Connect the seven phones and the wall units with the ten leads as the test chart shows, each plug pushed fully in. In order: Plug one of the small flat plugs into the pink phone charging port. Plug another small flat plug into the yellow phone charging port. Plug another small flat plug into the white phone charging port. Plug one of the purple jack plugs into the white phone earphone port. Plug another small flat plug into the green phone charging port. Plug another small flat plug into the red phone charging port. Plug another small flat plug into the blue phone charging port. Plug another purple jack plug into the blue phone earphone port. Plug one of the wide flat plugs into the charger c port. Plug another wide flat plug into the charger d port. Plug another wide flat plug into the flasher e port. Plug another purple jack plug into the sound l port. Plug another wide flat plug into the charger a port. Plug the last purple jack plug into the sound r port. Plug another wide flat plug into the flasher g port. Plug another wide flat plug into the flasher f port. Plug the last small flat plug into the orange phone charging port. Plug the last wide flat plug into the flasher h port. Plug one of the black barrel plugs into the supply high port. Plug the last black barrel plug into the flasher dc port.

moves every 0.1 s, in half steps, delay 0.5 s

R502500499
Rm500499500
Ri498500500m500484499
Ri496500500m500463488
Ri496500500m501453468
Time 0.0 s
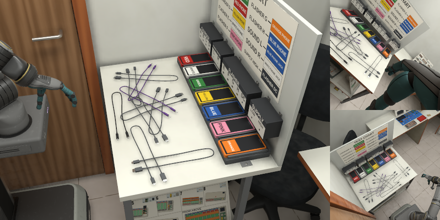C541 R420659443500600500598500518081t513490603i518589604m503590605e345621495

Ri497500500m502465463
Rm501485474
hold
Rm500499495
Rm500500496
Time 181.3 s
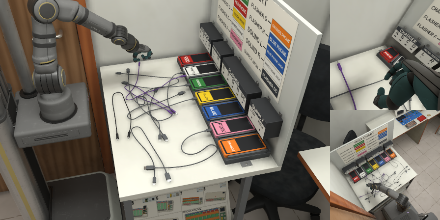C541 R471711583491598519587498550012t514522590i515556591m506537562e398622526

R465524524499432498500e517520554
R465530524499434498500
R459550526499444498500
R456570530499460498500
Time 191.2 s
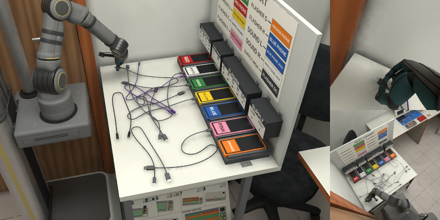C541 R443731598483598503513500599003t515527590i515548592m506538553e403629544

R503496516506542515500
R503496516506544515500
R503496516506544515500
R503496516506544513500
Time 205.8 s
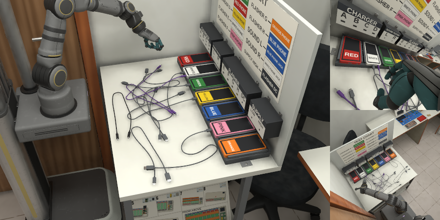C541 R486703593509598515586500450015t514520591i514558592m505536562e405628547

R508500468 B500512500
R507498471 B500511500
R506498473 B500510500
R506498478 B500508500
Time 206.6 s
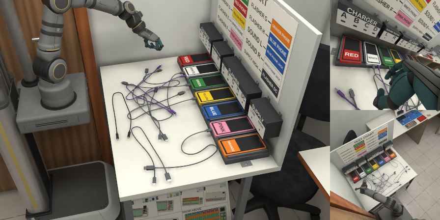C541 R486703592509598515586500450015t514520591i514558592m505536562e401625553

hold
R512508503498490494500t501502500i500498500
R524516509493476490500t500502499i500497499
R538520517487462486500t500501500i500499500
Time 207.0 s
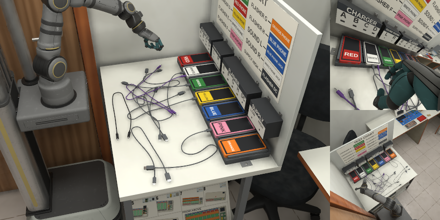C541 R486703592509598515586500450015t514520591i514558592m505536562e400625554

R546516521483450481500t500503499i500497499m500500499
R550510524482444477500t500500501i500501500m499500500
R546508526480440478500t500499500
R540506526480440478500t500499500m500500501
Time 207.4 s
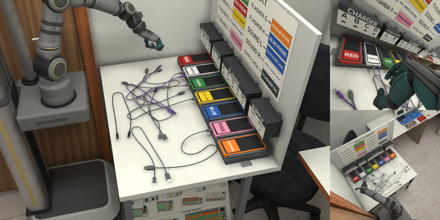C541 R487704592510598514588498452013t514521591i514557592m505536562e400625554

R536506528479438481500
R532504528479438481500
R526506526478440483500
R518506523478444485500e518508501
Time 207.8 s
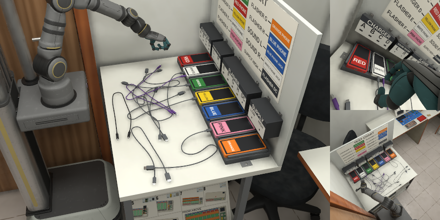C541 R496706597519598508597483485011t514523591i514557591m505536562e404627558

R514506518479448487500e531504476
R512504517480450489500e546500450
R510504518479446487500e553502436
R506502519479440487500
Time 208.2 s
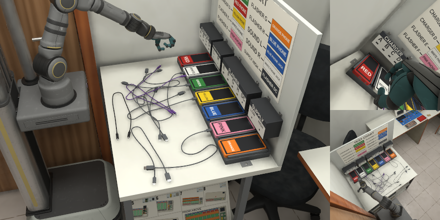C541 R502707601527596503594473519012t514522590i514557591m505536563e406628560

R502502519477438488500
R498502516478436490500
R495502513478436490500
R492504508481436491500
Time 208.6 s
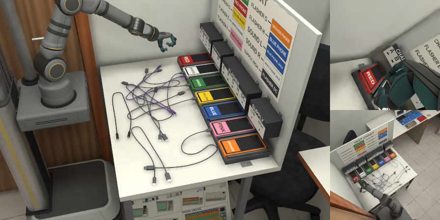C541 R504709604533594500581472551012t514522590i514557591m505536563e410629557

R488504503481436491500
R485506500482436493500
R481508495482434495500
R476512491483434496500
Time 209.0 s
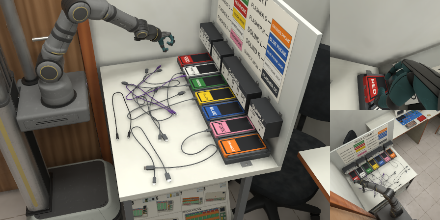C541 R504710607539592500555476580012t514522590i514557591m505536563e419631546

R472514486484434498500
R468518481485434500500e527534467
R467522475486434502500e526536474
R466534471488436503500e527540477
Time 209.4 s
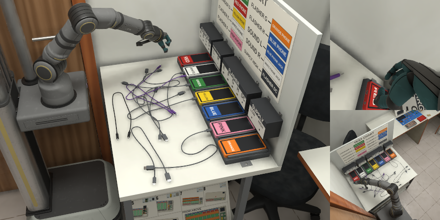C541 R502711608542590506514487598012t514522590i514557591m505536563e429637531

R465554469492440506500
R471570473493452505500
R484576483495470504500
R492566492
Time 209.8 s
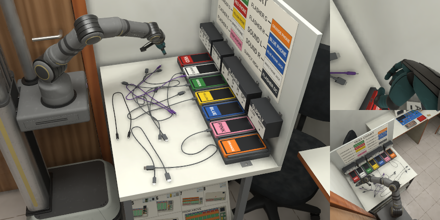C541 R496714606540591513475497597012t514522590i514557591m505536563e434644524

R497540499
hold
hold
R500500500
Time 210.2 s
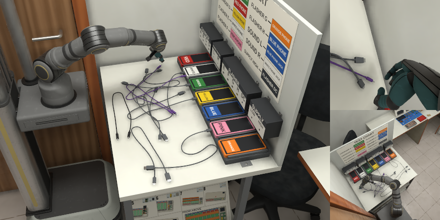C541 R491725601532592520447500585012t514522590i514557591m505536563e439652521

hold
hold
hold
hold
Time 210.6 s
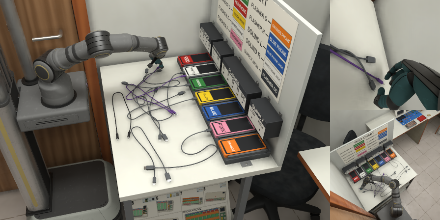C541 R491730601531593520446500584012t514522590i514557591m505536563e441655522

R503512497
R505524496500502500500
R505534496
R503538497
R501534497
R502528499
R500518500
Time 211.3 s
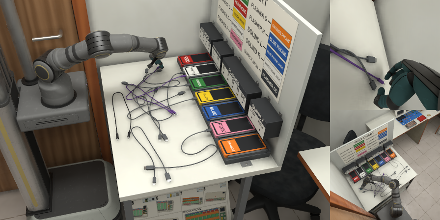C541 R491732601531593520446500584012t514522590i514557591m505536563e441656522

hold
Ri500500501
hold
hold
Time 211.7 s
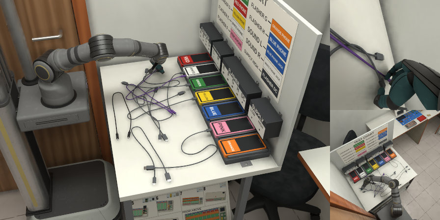C541 R491738601532593520447500585012t514522590i514557591m505536563e442658522

hold
hold
Rt501500501i500500502
hold
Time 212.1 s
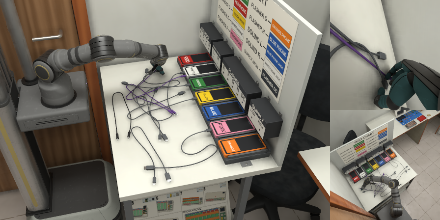C541 R491739601532593520447500585012t514522590i514557591m505536563e443659522

Rt501504500i501496501
Rt501506498i501495498m500500499
Rt501512495i502489495m500500497
Rt502516492i503485492
Rt501513494i502488494m500500497
Rm500500497
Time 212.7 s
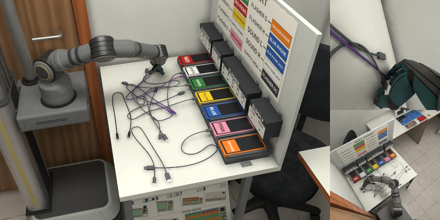C541 R491739601532593520447500585011t514523591i514556592m505536563e443659522

R500502496
R506502493t501511494i502489495m500500497
R507502491t501507497i502491497
R508504488t500504498i501494498m500500497
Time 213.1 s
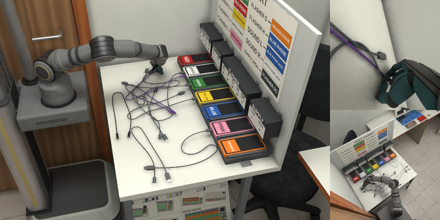C541 R491739601532593520447500585001t515530589i516551590m505536560e443660522

R506504489t500503499i501495499
Rt500501499i500496499m500501498
R504504494t500501500i500497500
Rt500500501i500498500m500501501
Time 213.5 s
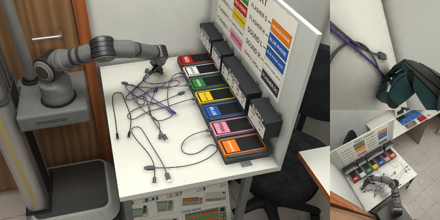C541 R492739600532593520447500585001t515531589i515551590m505536556e443660522

Rm500500502
Rt500499500i500499500m500499503
Rm500499503
Rt500504498i501495498m500500503
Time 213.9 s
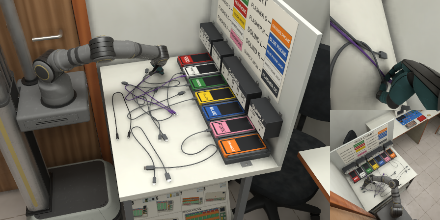C541 R492739599531593520447500584002t515530589i515551590m505537554e443660521

Rt501510496i502489496m500500501
R503502497t502515492i503485492m500501498
Rm500500497
hold
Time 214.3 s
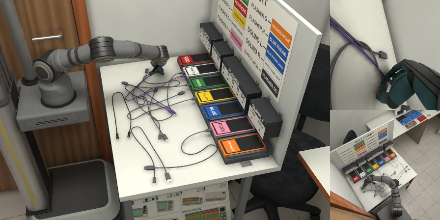C541 R492739599531593520447500585002t515529590i515551591m505537556e443660521

Rm500500498
R503498497
R503492497
R502486499i503485492m500501499
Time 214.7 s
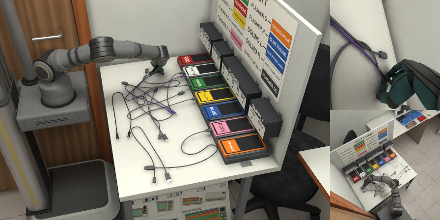C541 R492739599531593520447500585001t515530590i515551591m505537556e443660521

R500480500t501513493i502487493m500501498
R500482500t501509496i502491496
Rt501507497i500493497
hold
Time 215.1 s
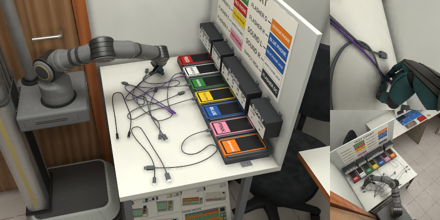C541 R492739599531593520447500585001t515530590i515551591m505537554e443660521

hold
hold
hold
hold
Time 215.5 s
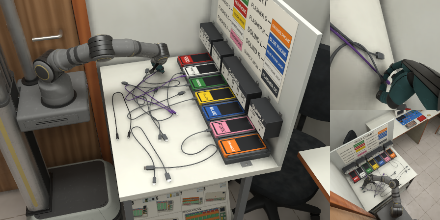C541 R493736599532593520447500585002t515530590i517550592m505538552e442658521

hold
R498498501
hold
hold
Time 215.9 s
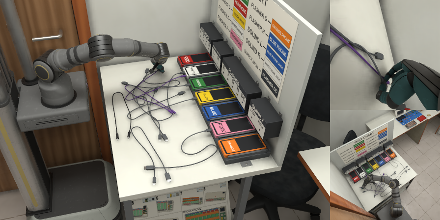C541 R493736599532593520447500585002t515530590i515550592m505538552e442658521

R500500500
hold
hold
hold
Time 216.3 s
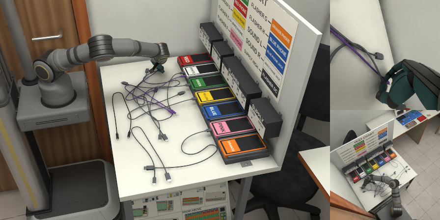C541 R493736599532593520447500585002t515530590i515550592m505538552e442658521

hold
hold
hold
hold
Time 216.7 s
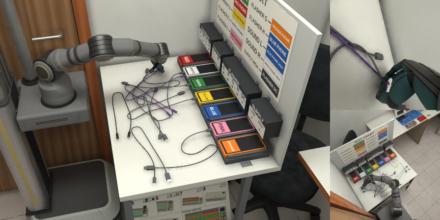C541 R492736599532593520447500585002t515530590i515550592m505538552e442658521

Rt500507496
hold
hold
hold
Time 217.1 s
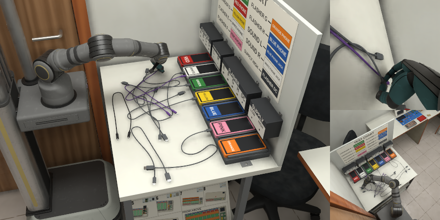C541 R492736599532593520447500585002t515530590i515550592m505538552e442658521

hold
hold
hold
hold
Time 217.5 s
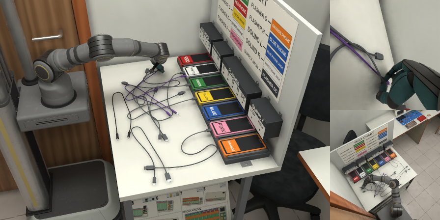C541 R492736599532593520447500585002t514530590i515550592m505538552e442658521

hold
hold
hold
hold
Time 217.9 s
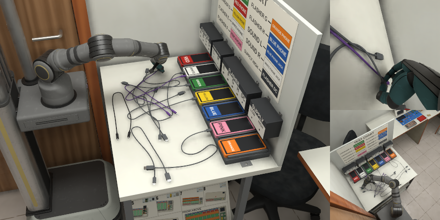C541 R492736599532593520447500585002t514530590i515550592m505538552e442658521

hold
hold
hold
hold
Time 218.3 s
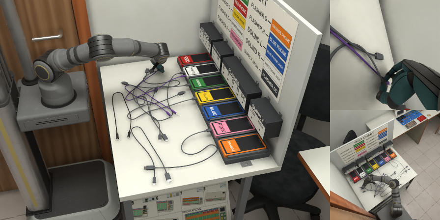C541 R492736599532593520447500585002t514530590i515550592m505538552e442658521

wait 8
R500482500
R502466499
R507452506502508499500
R515448515503516497500
R528454529507528495500
R540466542508536492500
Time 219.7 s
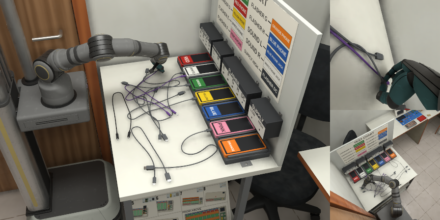C541 R492736599532593520447500585002t514530590i515550592m505538552e442658521

R555496546508540492500
R564524542506536493500t500508496i502492495
R559538531504524494500t500509495i502490494
R548536521t501511494i502489493
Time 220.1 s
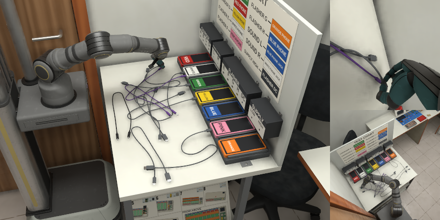C541 R494728600534592519452500588002t514530590i515550592m505538552e440653522

R530524509t501512493i501487492
Rt501511494i500488493
Rt501510496i498491495
Rt502506497i496495497
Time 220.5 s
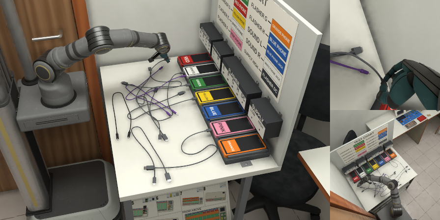C541 R502727607540590515470498595002t514530590i516550592m505538552e441654527

hold
Rt504505498i500493496
hold
R500500500500502496500
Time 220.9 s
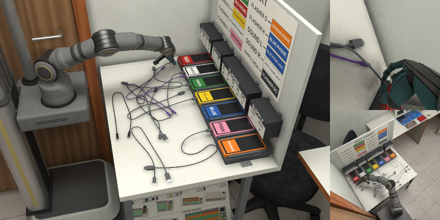C541 R509732610542590513475498597001t512530590i520549591m505538552e444659531

R502502499502506488500
R504504498501510482500
R506506498502512480500
R504506498501510482500
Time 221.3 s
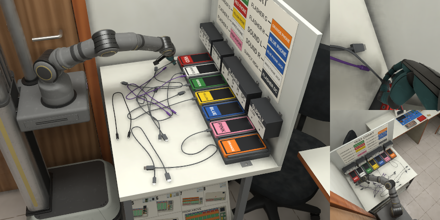C541 R509732610542590513475498597001t513530589i516550592m505538552e444659531

hold
hold
hold
hold
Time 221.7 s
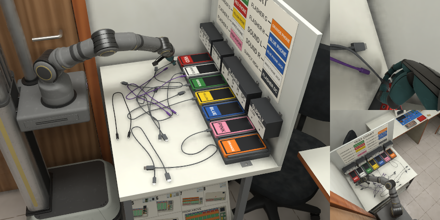C541 R509732610548587513477498597001t514530590i517550592m505538552e444658530

hold
R499498498503500488500
R499496498506498478500
R497494497509496470500
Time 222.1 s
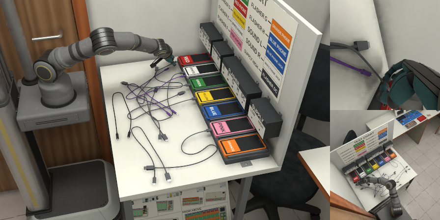C541 R510733609555583511481500598001t514530590i517550592m505538552e443656530

R497494497508494468500
R497494499510494467500
R497494499510494467500
R497494499510496467500
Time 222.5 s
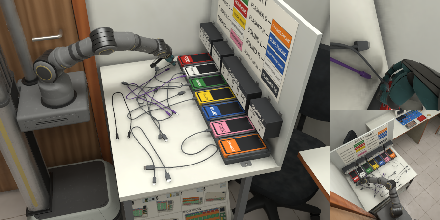C541 R510733609556582511481500598001t514530590i517550592m505538552e443656529

R499494498508496468500
R500494500508496468500
R502494499509494470500
R502496499506496478500
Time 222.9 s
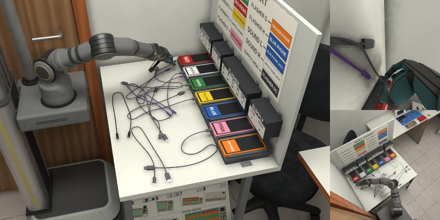C541 R510732609570570516478499598001t514530590i517550592m505538552e443659523

hold
hold
hold
hold
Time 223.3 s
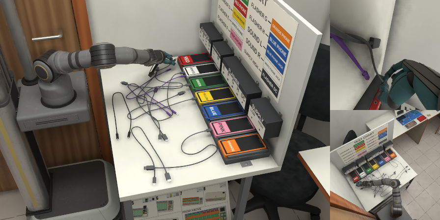C541 R510730610581554521476498597001t514530590i517550591m505538552e444665516

hold
hold
hold
hold
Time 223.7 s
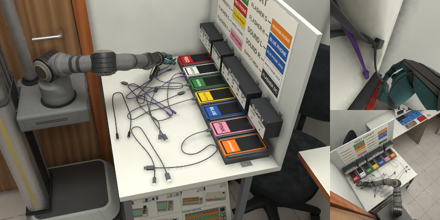C541 R510730610586545524474499596001t514530590i517550591m505538552e444669513

hold
hold
R500498500500502511500
R500500500499502522500
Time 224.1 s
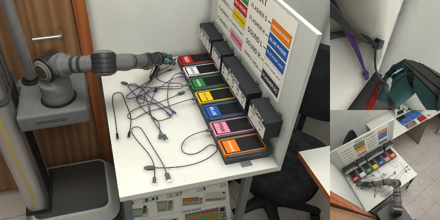C541 R510730610586546524474498596001t514530590i517550591m505538552e444669513

R500500500498502531500
R502500499496504532500
R502500499495504535500
R503498501495504533500
